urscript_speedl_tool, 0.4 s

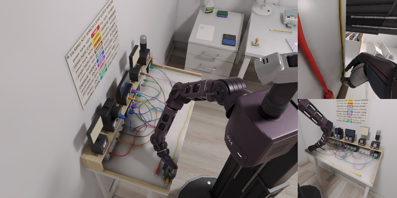R 90 1256 498, -26 61 -75, 95 2 -31, 9, tips 12 24 104, 13 55 105, 6 37 62, -8 34 56, -18 33 50. Base. Camera 2048, 0 78 62, 100 0 0

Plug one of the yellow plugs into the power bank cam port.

speedl(in_tool([0.005, 0.001, 0.002, 0.00, 0.00, 0.00]), a=5)
rq_move(227)
set_thumb([0.000, 0.000, 0.000])
set_index([0.000, 0.000, 0.000])
set_middle([0.000, 0.000, 0.000])
set_ring([0.000, 0.000, 0.000])
set_little([0.000, 0.000, 0.000])
set_base([0.000, 0.000, 0.000])
